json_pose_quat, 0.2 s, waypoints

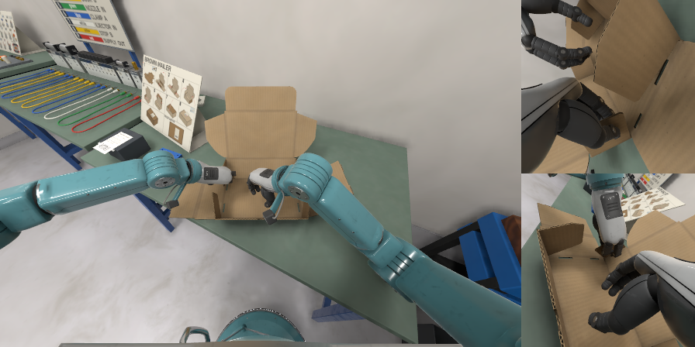R 452 -1 877, 6 3 -100, 78 62 7, 40, tips 15 20 124, 21 74 125, 4 75 126. L 548 122 849, 62 1 -78, -2 100 -1, 0, tips 14 -40 124, 21 -51 124, 3 -52 126. Base. Head 0 49. Camera 169 0 1302, 66 0 -75, 0 -100 0
{"right": {"position": [0.452, -0.001, 0.877], "rotation": [0.022, 0.437, 0.899, 0.027], "gripper": 0.040, "thumb": [0.015, 0.020, 0.124], "index": [0.021, 0.074, 0.125], "middle": [0.004, 0.075, 0.126]}, "left": {"position": [0.548, 0.122, 0.849], "rotation": [0.328, -0.011, 0.945, -0.001], "gripper": 0.000, "thumb": [0.014, -0.040, 0.124], "index": [0.021, -0.051, 0.124], "middle": [0.003, -0.052, 0.126]}, "base": [0.000, 0.000, 0.000], "head": [0.002, 0.849]}

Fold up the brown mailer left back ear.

{"right": {"position": [0.428, 0.000, 0.886], "rotation": [0.029, 0.510, 0.859, 0.032], "thumb": [0.016, 0.020, 0.124], "index": [0.021, 0.075, 0.125]}, "left": {"position": [0.547, 0.123, 0.845], "rotation": [0.325, -0.011, 0.946, 0.001], "thumb": [0.024, -0.076, 0.103], "index": [0.020, -0.031, 0.113], "middle": [0.005, -0.037, 0.118]}}
